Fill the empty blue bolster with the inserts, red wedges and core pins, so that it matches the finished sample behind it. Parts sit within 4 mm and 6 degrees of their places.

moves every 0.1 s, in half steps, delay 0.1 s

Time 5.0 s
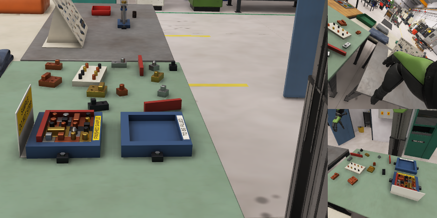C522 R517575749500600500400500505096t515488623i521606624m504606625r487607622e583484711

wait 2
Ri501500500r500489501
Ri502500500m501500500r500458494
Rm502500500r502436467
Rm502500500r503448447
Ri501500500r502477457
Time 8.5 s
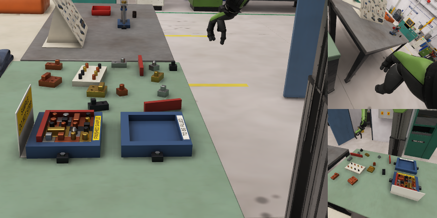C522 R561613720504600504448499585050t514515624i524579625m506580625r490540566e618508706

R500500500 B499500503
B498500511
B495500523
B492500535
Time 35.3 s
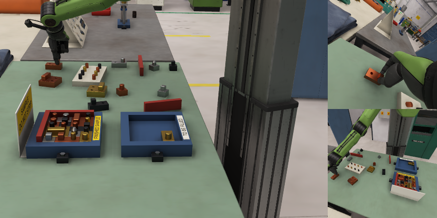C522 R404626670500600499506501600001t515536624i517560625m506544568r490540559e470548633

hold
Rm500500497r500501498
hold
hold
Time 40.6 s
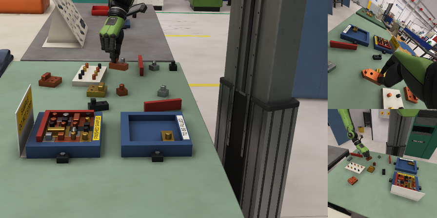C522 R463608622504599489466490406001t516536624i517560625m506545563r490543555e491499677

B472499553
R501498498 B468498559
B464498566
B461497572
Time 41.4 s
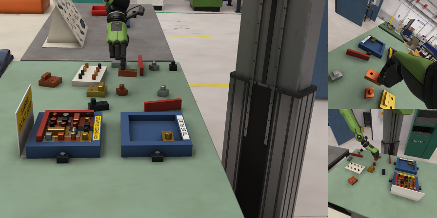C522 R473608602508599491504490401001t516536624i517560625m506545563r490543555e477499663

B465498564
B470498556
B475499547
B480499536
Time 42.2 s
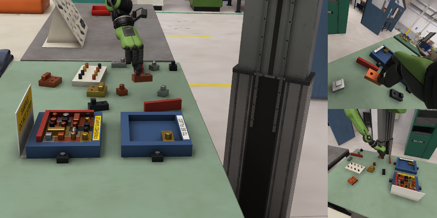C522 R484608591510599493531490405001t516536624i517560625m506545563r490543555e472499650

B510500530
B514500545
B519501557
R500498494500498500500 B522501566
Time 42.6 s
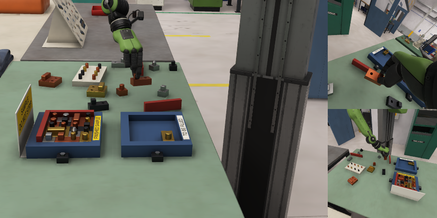C522 R483608580510599494538490408001t516536624i517560625m506545563r490543555e466499638

B523501572
B524501575
B525502575
Rt506530486i505470485 B524501572
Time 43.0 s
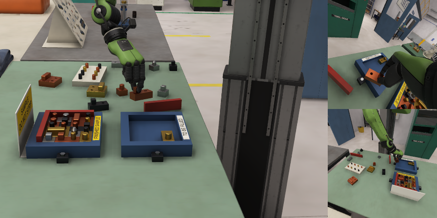C522 R486608549512599496557490418001t516536624i517560625m506545563r490543555e458499603

B521501565
B518501556
B514501544
B510500530
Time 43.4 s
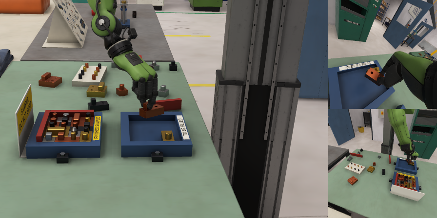C522 R494608521512599499571490431001t518536624i516559625m506545563r490543555e456499569

R501500504 B505500514
hold
Rt502530487i506471486
hold
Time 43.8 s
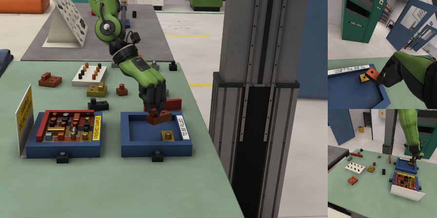C522 R498608513512599499575490435001t519536624i516559625m506545563r490543555e457499559

hold
hold
hold
hold
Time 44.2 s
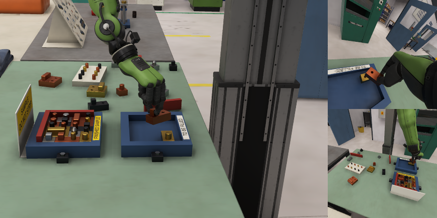C522 R498608514512599499575490435001t518536625i516560625m506545563r490543555e457499559

hold
R498502499507510505500
R496506494512522509500t501529486i506470485
R496508492514532514500
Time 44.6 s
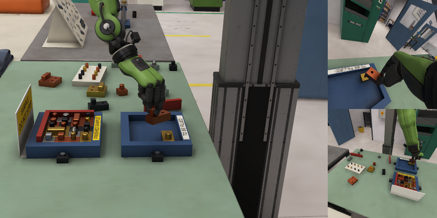C522 R497608514511599500573493432001t518536625i516560625m506545563r490543555e457499559

R497508490514538520500
R496504492511540521500
R498498495510542520500
R496494494507548517500
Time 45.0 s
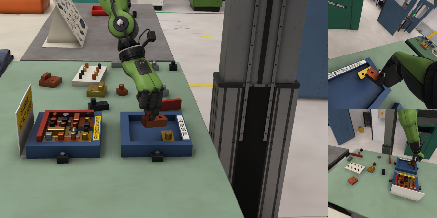C522 R495610513499600509552509415001t517536624i516560625m506545563r490543555e457499560

R491490495503554514500
R488492498501556509500
R487496500501550504500
R489510500496526499500
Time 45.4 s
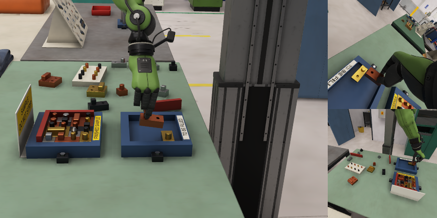C522 R493608512493599515514516402001t517536624i516560625m506545563r490543555e458502565

R494520500494504494500t500529487
R497518501494494494500
R500512500495492496500
hold
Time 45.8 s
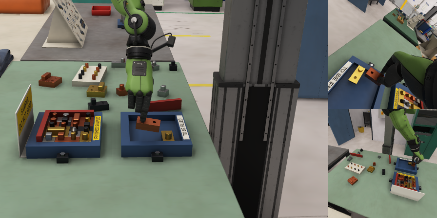C522 R492611512498599512505512401001t516536624i516560625m506545563r490543555e460508572

hold
hold
hold
Rt505529487
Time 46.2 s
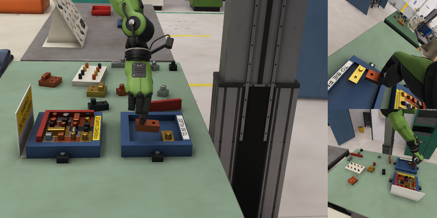C522 R491612512498599511507511401001t513536624i516560625m506545563r490543555e461509574

hold
hold
hold
hold
hold
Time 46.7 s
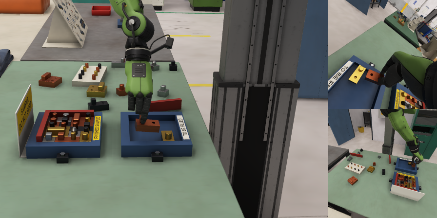C522 R492612512498599511507511401001t513536624i516560625m506545563r490543555e461509574

R502500501
hold
Rt506529487
hold
R501502498
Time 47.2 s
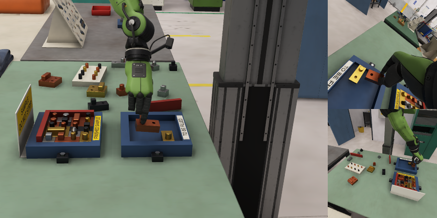C522 R492612512498599511507511401001t514536624i516560625m506545563r490543555e461509574

R502520501492506497500
R504538501486512497500
R504538501486510497500
R504528501490504498500
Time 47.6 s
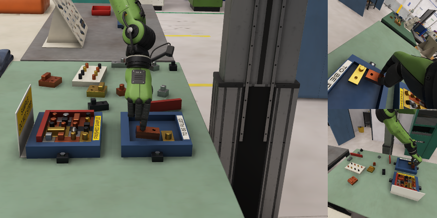C522 R492618512500600505501505400001t514536624i516560625m506545563r490543555e466517582

R503522499493502502500
R503518497
R507508498497500501500
R511502500
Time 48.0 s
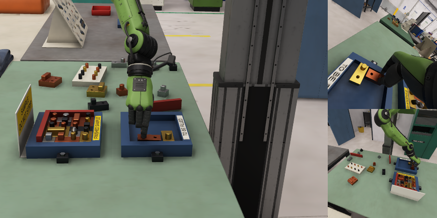C522 R492623512500600500500500400001t514536624i516559625m506545563r490543555e473526589

R516500497497500501500
R520498497t507529487
R520498497498500499500
R520500497498500499500
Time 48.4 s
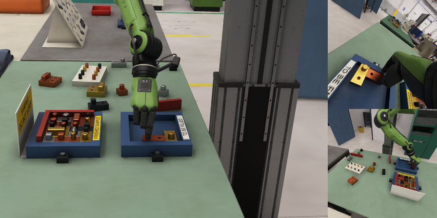C522 R496623512499600499500499400001t514536624i516559625m506545563r490543555e476529591

R518500498
R513498498499500502500
R510498497
hold
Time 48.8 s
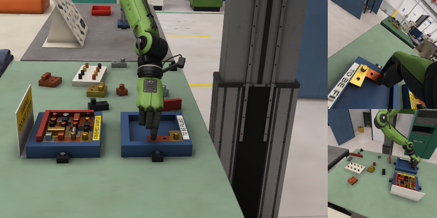C522 R499623511499600498500498400001t514536624i516559625m506545563r490543555e478531592

hold
R504500499t506523491i504477490
Rt502508498i501492498
R503498499t500499500i500501500
R502498501t500498500i499502500
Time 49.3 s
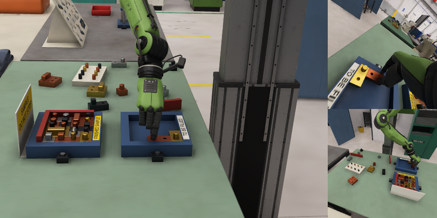C522 R499623511499600498500498400002t514535625i516560626m506545563r490543555e479532593

Rt500497500i499503500
R501498498i499503500
R498490499498496499500t501498500
R498480499498488499500i500499500
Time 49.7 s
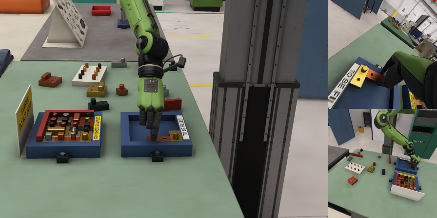C522 R499622511499600498501498400008t513532625i515564626m506545563r490543555e478531592

R499474502500482500500
R499472502502480501500t500498500i500499500m500500502r500498504
R500474500502482501500t501499500m500499507r500497506
R501480498502486501500m500499505r500498508
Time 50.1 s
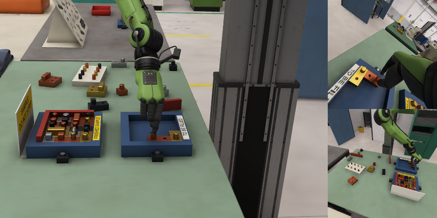C522 R499617511499600498514498401009t514530625i515563626m506545563r490542557e471523588

R500486500502490501500m500498506
R500492500502494501500m500498504r500500504
Rm500499504r500500503
hold
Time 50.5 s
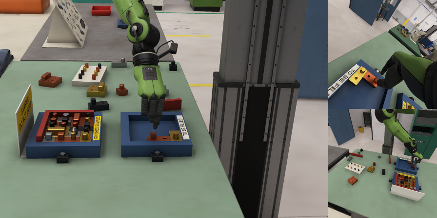C522 R499614511499600500520500402008t515530625i515563626m507542571r490540564e466518583

Rm500501502
R502500501
hold
Rm500501501
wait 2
B499500498
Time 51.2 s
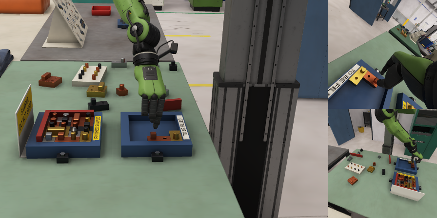C522 R499614511499600500520500402008t515530625i515563626m507543573r490540566e466518583

B496500492
B492500482
B487500472
B483501462
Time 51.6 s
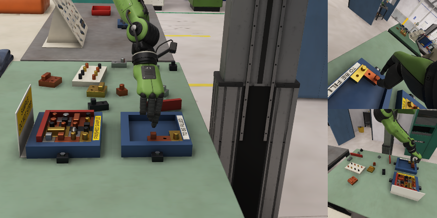C522 R497615514499600500518500402008t515530625i515563626m507543574r490540566e466518587

R498500506 B479501454
R499500504 B476501447
B472502441
B469502434
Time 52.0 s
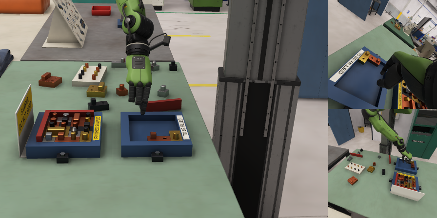C522 R490615536499600500505500400008t515530625i515563626m507543574r490540566e469517611

B467502430
B465503425
B464503422
B463503421
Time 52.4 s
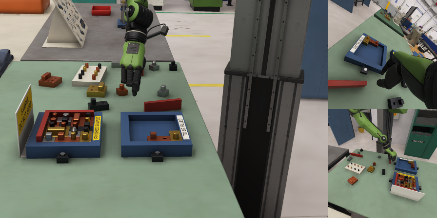C522 R484615571499600500483500401008t515530625i515563626m507543574r490540566e480517649

B463503421
B463503421
B463503423
B464503425
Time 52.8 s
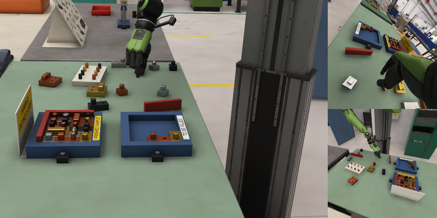C522 R487615611499600500460500408008t515530625i515563626m507543574r490540566e502517688

B466503429
B469503434
B471502440
B474502447
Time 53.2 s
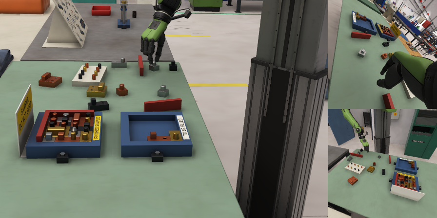C522 R498615647499600500440500420008t515530625i515563626m507543574r490540566e530517718

B478502453
B482501460
B485501470
B489501478
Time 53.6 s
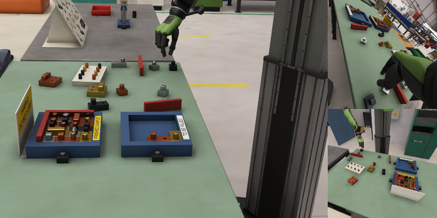C522 R510614669499600500429500429008t515530625i515563626m507543574r490540566e552517735

B494501487
R499498497
hold
R499500497
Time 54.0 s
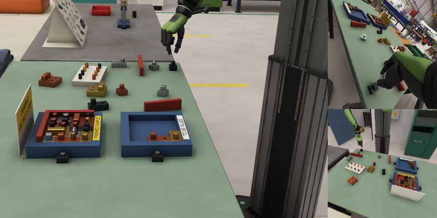C522 R514614675499600501426500432008t515530625i515563626m507543574r490540566e559517739

hold
hold
hold
hold
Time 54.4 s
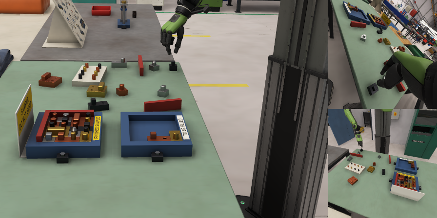C522 R514614674499600501426500432008t515530625i515563626m507543574r490540566e559517739

hold
R480500501507506505500t500495500i500505500 B500500500
R458500504511514510500t500491500i500509500
R438502505516522514500
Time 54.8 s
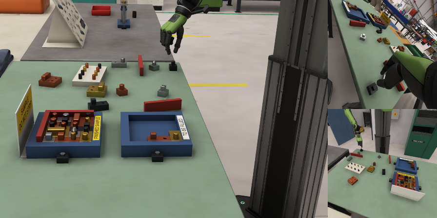C522 R512614675498600503425500434009t515529625i515564626m507543574r490540566e559518738

R430506506520528516500
R445516506515526512500
R463524502509522505500
R481524500506516502500
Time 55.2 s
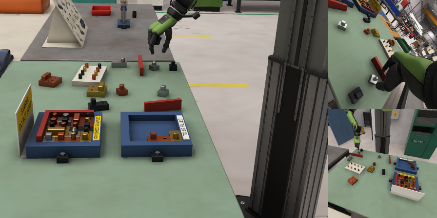C522 R499616677490598515414499449021t515522625i515572626m507543574r490540566e563531733

R492516497502510501500
R496508499
hold
hold
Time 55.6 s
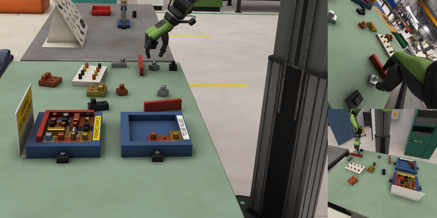C522 R497620677491598518410500456022t515521625i515572626m507543574r490540566e567538728

hold
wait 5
R499498502
hold
hold
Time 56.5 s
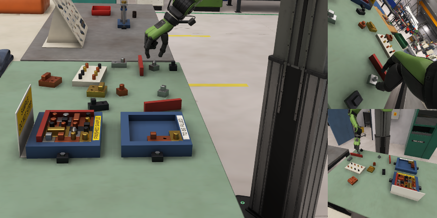C522 R496620677491598518410500456022t515521625i515572626m507543574r490540566e566538728

hold
R500514500t500507500i500494500
R500526500
R501528498t500507500i500494500
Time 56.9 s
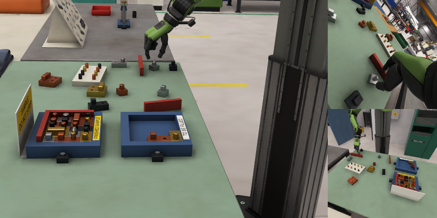C522 R496622677491598518410500456017t515524625i515570626m507543574r490540566e567539728

R501526498t500506500i500493500
R500520500t500505500i500494500
R500512500t500505500i500493500
Rt500505500i501493500
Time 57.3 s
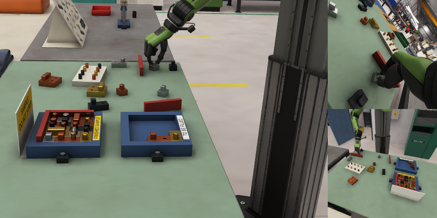C522 R496627677491598518410500456006t515532625i515562626m507543574r490540566e570544724

Rt500501499i500496499
Rt501505498i501493497r500500499
Rt501510497i502490496m500500497r500500497
Rt501512497i502490497
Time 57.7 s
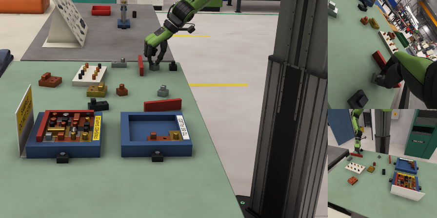C522 R496627677491598518410500456005t515532625i516560626m507543574r490540566e570544724

Ri502489497m500500497r500500497
R502502501t501512496i502488496m500500497r500500497
Ri502487495m500500497
Rm500500497r500500497
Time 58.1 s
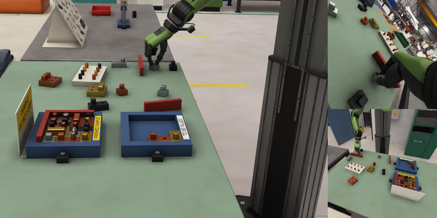C522 R496627677491598518410500456003t515534624i516560626m507544570r490540561e570544724

hold
Rm500500497r500501497
hold
R502498501500498500500
R501480503499490502500m500500497r500501498
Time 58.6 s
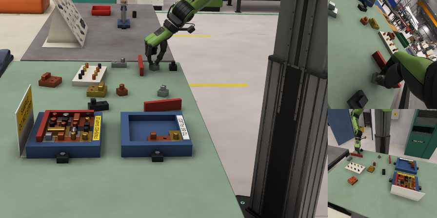C522 R496627677491598518410500456003t515533624i516559625m507544566r490541558e570544724

R501458503499480504500
R502440501499472504500
R502434494501468503500i502488496m500501499r500501499
R497444473504474506500
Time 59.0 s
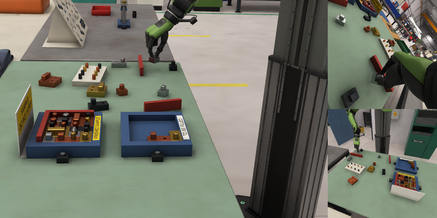C522 R496617677485598516419497442003t515533624i516559625m507544563r490542556e564534731

R489456454505482510500
R484474437502496513500
R482490427500508513500
R481498417498510510500
